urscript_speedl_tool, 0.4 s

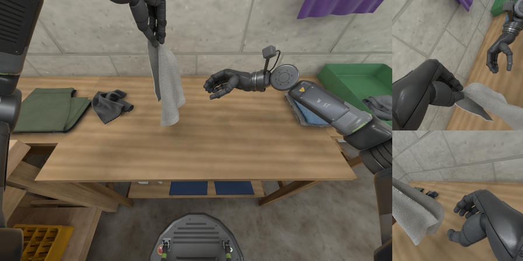R 50 328 407, -83 48 -26, -30 0 95, 38, tips 15 21 124, 21 74 125, 4 75 125, -13 75 121, -28 77 109. L -92 153 383, 5 97 25, -65 22 -73, 1, tips 12 -37 125, 17 -54 126, 2 -52 126, -13 -47 121, -28 -49 109. Base. Head 0 46. Camera 1270, 0 81 59, 100 0 0

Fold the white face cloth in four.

speedl(in_tool([0.045, -0.011, 0.029, 0.14, 0.16, -0.08]), a=5) # right
rq_move(148) # right
set_thumb([0.000, 0.000, 0.000]) # right
set_index([0.000, 0.000, 0.000]) # right
set_middle([0.000, 0.000, 0.000]) # right
set_ring([0.000, 0.000, 0.000]) # right
set_little([0.000, 0.000, 0.000]) # right
speedl(in_tool([0.014, -0.017, -0.013, 0.04, 0.09, 0.34]), a=5) # left
rq_move(255) # left
set_thumb([0.000, 0.000, 0.000]) # left
set_index([0.000, 0.000, 0.000]) # left
set_middle([0.000, 0.000, 0.000]) # left
set_ring([0.000, 0.000, 0.000]) # left
set_little([0.000, 0.000, 0.000]) # left
set_base([0.000, 0.000, 0.000])
set_head([0.00, 0.00])
